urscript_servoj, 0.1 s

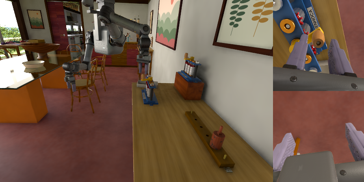R joints 21 -10 -40 84 21 -108 20, 461 42 783, 0 0 -100, 0 -100 0, 94. L joints 125 21 88 114 65 25 -36, 159 643 1019, 0 0 -100, 25 -97 0, 38. Torso joints 375. Base. Camera 955 1286 1303, -69 -61 -40, -67 74 4
servoj([0.3674, -0.1702, -0.6921, 1.4723, 0.3609, -1.8801, 0.3575]) # right
rq_move(0) # right
servoj([2.1784, 0.3619, 1.5364, 1.9943, 1.1420, 0.4290, -0.6361]) # left
rq_move(151) # left
set_torso([0.375])
set_base([0.000, 0.000, 0.0000])

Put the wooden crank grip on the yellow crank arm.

servoj([2.2287, 0.3069, 1.4822, 1.9586, 1.1857, 0.5203, -0.5729]) # left
rq_move(43) # left
